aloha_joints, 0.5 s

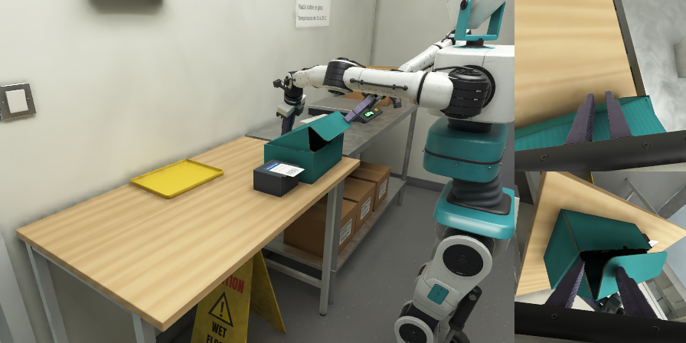R joints 128 64 -146 128 -92 10 41, 464 -132 169, 47 66 -59, -44 75 50, 57. L joints 93 -2 -110 41 111 -52 37, 682 -50 108, 33 -34 -88, -9 -94 32, 20. Torso joints 399. Base. Camera -45 1203 536, 53 -76 -38, -82 -57 -1
[1.632, -0.028, -1.926, 0.717, 1.939, -0.900, 0.645, 0.16, 2.242, 1.118, -2.551, 2.229, -1.614, 0.177, 0.724, 0.44, 0.399, 0.000, 0.000, 0.000]

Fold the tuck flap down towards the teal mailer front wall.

[1.633, -0.028, -1.925, 0.716, 1.939, -0.901, 0.645, 0.16, 2.189, 1.150, -2.517, 2.237, -1.876, 0.175, 0.917, 0.44, 0.398, 0.000, 0.000, 0.000]
